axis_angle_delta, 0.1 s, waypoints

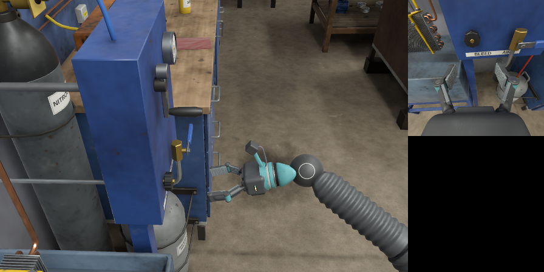R 536 41 1044, 90 37 -24, 38 -93 -2, 79. Camera 242 635 1711, 37 -70 -61, -89 -45 -3

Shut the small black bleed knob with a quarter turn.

position: 0.4 0.4 1.5; rotation: 0.21 -0.96 0.18 5.7; gripper: 7.6
